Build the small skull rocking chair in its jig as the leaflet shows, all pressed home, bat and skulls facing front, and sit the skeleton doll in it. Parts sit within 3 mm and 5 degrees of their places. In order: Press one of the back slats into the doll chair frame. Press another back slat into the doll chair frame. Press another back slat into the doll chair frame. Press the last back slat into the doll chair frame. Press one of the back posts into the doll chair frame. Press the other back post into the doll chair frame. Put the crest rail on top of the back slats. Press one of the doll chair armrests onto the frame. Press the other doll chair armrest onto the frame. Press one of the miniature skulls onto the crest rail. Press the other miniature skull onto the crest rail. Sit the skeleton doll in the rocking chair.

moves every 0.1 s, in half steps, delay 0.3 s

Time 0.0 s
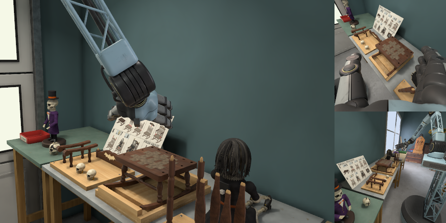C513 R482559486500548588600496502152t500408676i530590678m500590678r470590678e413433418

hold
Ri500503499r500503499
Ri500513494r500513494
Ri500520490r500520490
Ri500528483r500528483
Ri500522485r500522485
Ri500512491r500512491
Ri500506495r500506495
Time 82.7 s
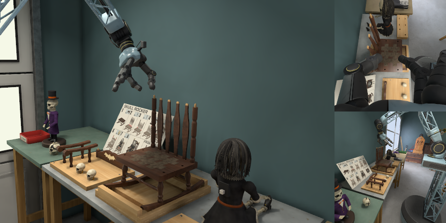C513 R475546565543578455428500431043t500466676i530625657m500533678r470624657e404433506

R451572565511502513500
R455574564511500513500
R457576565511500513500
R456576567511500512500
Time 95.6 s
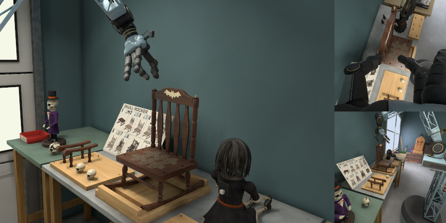C513 R480534574553580472452501413042t500467676i530624658m500531678r470623659e401428497

R416538526491470481500
R416550524494468486500
R416562524494468490500
R419570521495468495500
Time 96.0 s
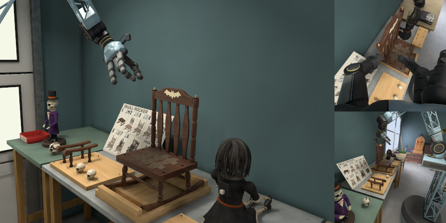C513 R463539580571567479471501404042t500467676i530625657m500531678r470624657e392426502

R424576520496466499500
R429578517496466501500
R431580516497468503500
R433584516498468508500
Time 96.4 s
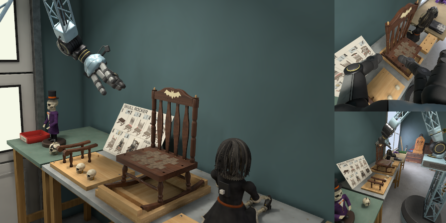C513 R446552585579561495495498400041t500467676i530625657m500531678r470625657e389428508

R435584515498466508500
R436584513498466508500
R435584515498468508500
R434582515496468505500
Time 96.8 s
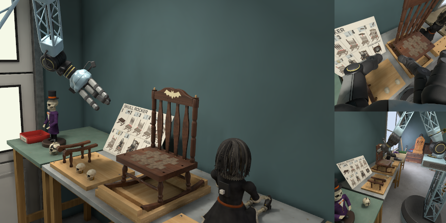C513 R431570590577563513520496402041t500467676i530625657m500531678r470625657e391433516

R434582515496466505500
R435584515498466508500
R437584516498468508500
R443586524498472506500
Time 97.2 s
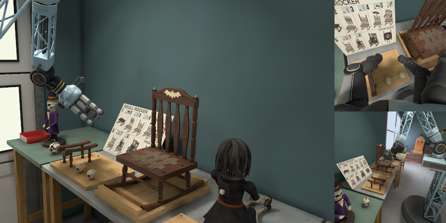C513 R416588593569566529543495410041t500467676i530625657m500531678r470625657e394441527

R450586530499476504500
R465584536499484504500
R478576540499490502500
R486558534
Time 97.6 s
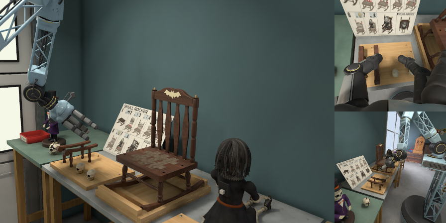C513 R403607598558570542562495422041t500467676i530625657m500531678r470625657e398455540

R493538523
R499516512
hold
hold
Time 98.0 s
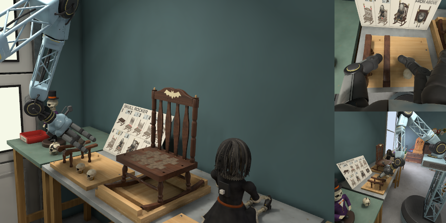C513 R398622606555570545567495426041t500467676i530625657m500531678r470625657e400468550

hold
hold
R500514500t500502500m500498500
R501526498t500505500m500495500
R501530498t500505500m500495500
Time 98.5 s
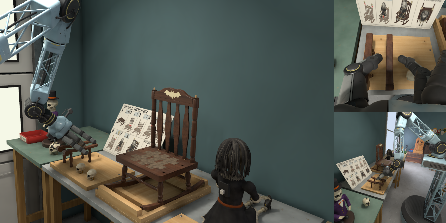C513 R398623607554570546567496426041t500467676i530625657m500531678r470625657e400469550

R501526498t500505500m500495500
R501514498t500505500m500495500
Rt500505500m500495500
R500500500t500505500m500495500
